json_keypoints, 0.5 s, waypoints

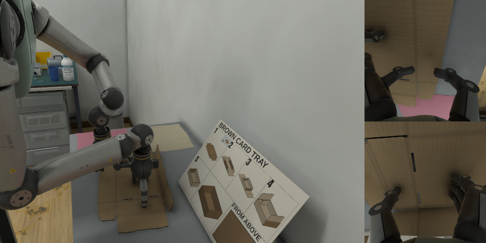R 401 -107 19, 1 0 -100, 17 99 0, 105, tips 0 -62 145, 23 61 146, 0 61 146, -23 61 147. L 308 35 30, 8 -3 -100, -97 22 -9, 36, tips 0 25 127, 23 -103 129, 0 -28 131, -23 -103 129. Base. Camera 202 -793 670, 39 80 -45, 91 -41 8
{"right": {"points": [399.9, -107.0, 139.2, 390.6, -168.4, 18.9, 411.8, -45.0, 19.4], "thumb": [0.0, -61.9, 145.0], "index": [23.0, 61.1, 146.2], "middle": [0.0, 61.0, 146.3], "ring": [-23.0, 60.8, 146.5]}, "left": {"points": [297.8, 37.9, 150.0, 280.8, 40.8, 28.0, 335.1, 28.6, 32.9], "thumb": [0.0, 25.4, 127.5], "index": [23.0, -102.7, 128.9], "middle": [0.0, -28.1, 130.6], "ring": [-23.0, -102.7, 129.0]}, "base": [0.0, 0.0, 0.000]}

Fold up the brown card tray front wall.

{"right": {"points": [394.3, -106.0, 120.6, 388.2, -161.4, 0.8, 402.0, -51.8, 0.4], "thumb": [0.0, -58.9, 146.1], "index": [23.0, 62.7, 147.1], "middle": [0.0, 58.9, 147.3], "ring": [-23.0, 60.2, 146.8]}, "left": {"points": [299.0, 37.7, 149.4, 280.1, 40.9, 27.3, 337.9, 28.0, 32.5], "thumb": [0.0, 29.3, 128.4], "index": [23.0, -102.1, 128.8], "middle": [0.0, -27.8, 131.2], "ring": [-23.0, -102.9, 129.4]}, "base": [-0.2, 0.0, 0.000]}
